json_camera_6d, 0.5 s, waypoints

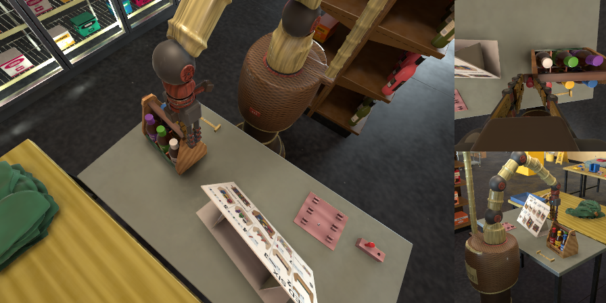R -121 -51 652, -6 45 89, -70 -66 28, 33. Base. Camera 812, 6 -44 -89
{"arm": {"position": [-0.121, -0.051, 0.652], "rotation": [-0.712, 0.608, -0.352, -0.700, -0.656, 0.281], "gripper": 0.033}, "base": [0.000, 0.000, 0.000]}

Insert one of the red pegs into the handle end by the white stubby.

{"arm": {"position": [-0.107, -0.059, 0.621], "rotation": [-0.724, 0.599, -0.343, -0.688, -0.667, 0.287], "gripper": 0.033}, "base": [0.000, 0.000, 0.000]}
